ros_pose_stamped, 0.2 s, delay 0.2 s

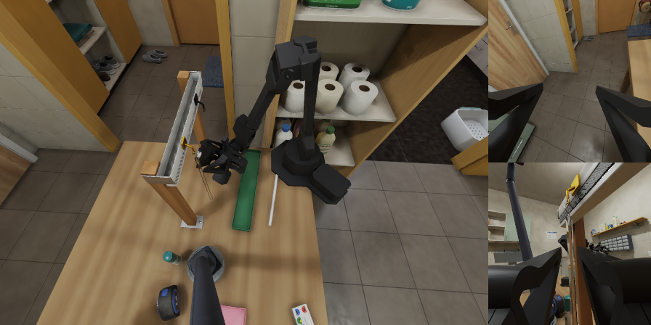R 148 -135 226, -25 83 50, 96 29 0, 20. L 267 518 249, 86 -26 -45, -42 -86 -31, 66. Camera -108 -46 654, 40 -35 -85, -66 -75 0
right_pose: {position: {x: 0.1481, y: -0.1350, z: 0.2262}, orientation: {x: -0.299, y: -0.400, z: -0.517, w: 0.695}}
right_gripper: {position: 0.0197}
left_pose: {position: {x: 0.2671, y: 0.5177, z: 0.2489}, orientation: {x: -0.807, y: 0.268, z: -0.526, w: 0.016}}
left_gripper: {position: 0.0660}

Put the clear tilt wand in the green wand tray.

right_pose: {position: {x: 0.1490, y: -0.1333, z: 0.2253}, orientation: {x: -0.299, y: -0.400, z: -0.517, w: 0.695}}
right_gripper: {position: 0.0000}
left_pose: {position: {x: 0.2671, y: 0.5177, z: 0.2488}, orientation: {x: -0.807, y: 0.267, z: -0.527, w: 0.016}}
